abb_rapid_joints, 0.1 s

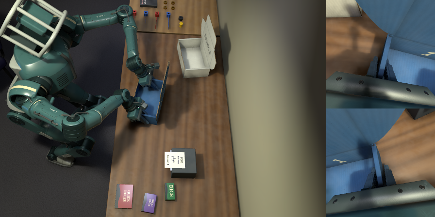R joints 113 28 -121 107 -112 60 -91, 542 -107 30, 56 -1 -83, -2 -100 0, 22. L joints 95 31 -99 104 -121 79 -102, 546 114 22, 54 8 -84, 4 -100 -7, 18. Torso joints 189. Base. Camera 679 -853 1374, -4 52 -85, 98 18 6
T_ROB_R: MoveAbsJ [113.3,27.8,-121.1,106.7,-112.4,59.8,-91.3], vmax, fine, tool0;
T_ROB_R: g_MoveTo 22.3;
T_ROB_L: MoveAbsJ [94.7,31.3,-99.2,103.7,-120.6,78.7,-101.6], vmax, fine, tool0;
T_ROB_L: g_MoveTo 18.0;
Set_torso [189.3];
Set_base [0.0,0.0,0.0];

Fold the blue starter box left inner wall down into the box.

T_ROB_R: MoveAbsJ [113.5,28.0,-121.1,106.6,-112.2,59.8,-91.7], vmax, fine, tool0;
T_ROB_R: g_MoveTo 28.3;
T_ROB_L: MoveAbsJ [94.0,33.1,-99.4,105.3,-122.8,75.6,-101.2], vmax, fine, tool0;
T_ROB_L: g_MoveTo 28.0;
Set_torso [188.2];
